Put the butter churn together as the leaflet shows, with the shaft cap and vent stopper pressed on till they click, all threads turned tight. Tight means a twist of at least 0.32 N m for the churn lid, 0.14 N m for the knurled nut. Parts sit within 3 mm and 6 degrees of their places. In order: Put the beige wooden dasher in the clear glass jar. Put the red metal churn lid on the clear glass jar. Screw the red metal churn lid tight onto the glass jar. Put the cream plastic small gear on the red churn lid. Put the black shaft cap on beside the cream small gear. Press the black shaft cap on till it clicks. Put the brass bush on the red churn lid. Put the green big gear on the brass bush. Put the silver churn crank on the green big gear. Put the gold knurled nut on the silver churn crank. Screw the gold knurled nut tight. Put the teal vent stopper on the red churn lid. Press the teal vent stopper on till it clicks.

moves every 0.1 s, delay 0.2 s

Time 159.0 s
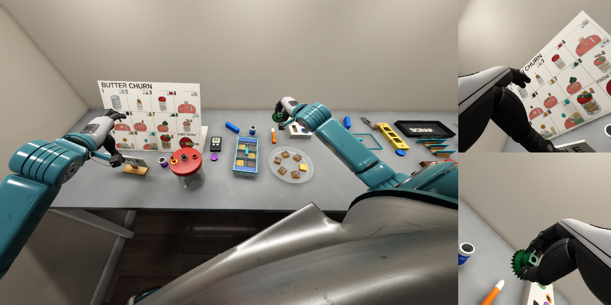C551 R556607388495590544489456589022t515527624i524564626m506565625e601589283 L414589336492589546514546413096t516525616i521381616m504381617e390585230 E473551

B484566466
B484567465
B484567465
B484566465
B484564466
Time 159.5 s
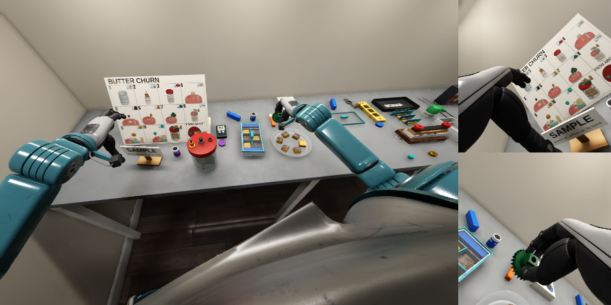C551 R556607388495590544489455589022t515527624i524564626m506565625e601589283 L414589336493589546514546413096t516525616i521381616m504381617e390585230 E473551

B485562467
B486559469
B487555472
B488550474
B489544477
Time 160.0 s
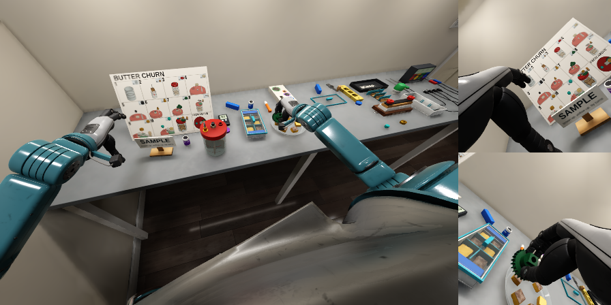C551 R556607388495590544489455589022t515527624i524564626m506565625e601589284 L414589336493589546514546413096t516525616i521381616m504381617e390585230 E473551

B490537480
B492530484
B494523487
B496516491
B498509496
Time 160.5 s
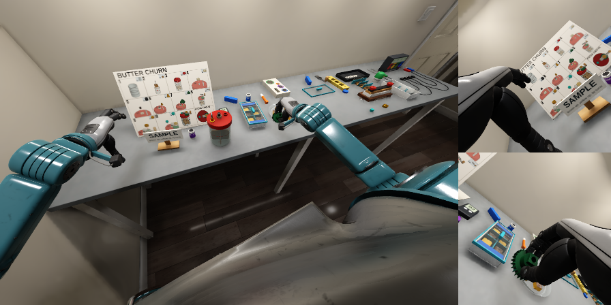C551 R556607388495590544489455589022t515527624i524564626m506565625e602589286 L414589336493589546514546413096t516525616i521381616m504381617e392585231 E473551

hold
Rt503515497m500496499
hold
hold
hold
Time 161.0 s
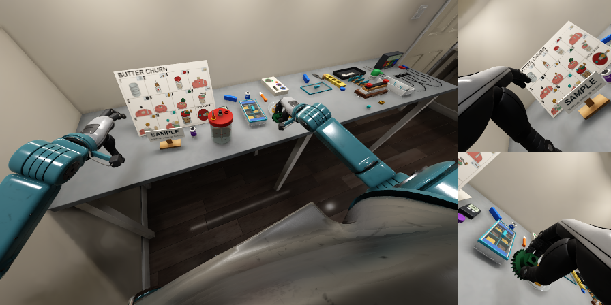C551 R556607388495590544489456589022t516527625i524564626m506565625e602589286 L414589336493589546514546413096t516525616i521381616m504381617e392585230 E473551

hold
hold
R496497500500499500500
R489492499499498500500
R480485498498497499500
R472479498497495499500t501514496m500495498
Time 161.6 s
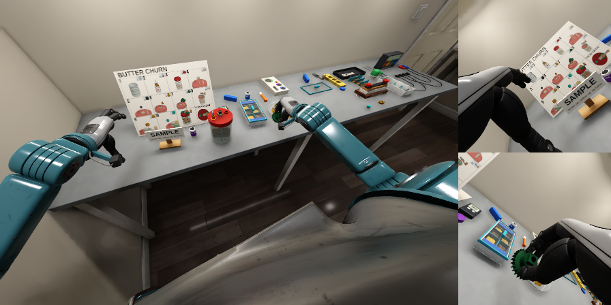C551 R555606388495590544488456589022t516527625i524564626m506565625e602588288 L414589336493589546514546413096t516525616i521381616m504381617e392585231 E473551

R465473498497494499500
R460470498496493499500
R457469497496493499500
R457470497496493499500
R456473497495492499500
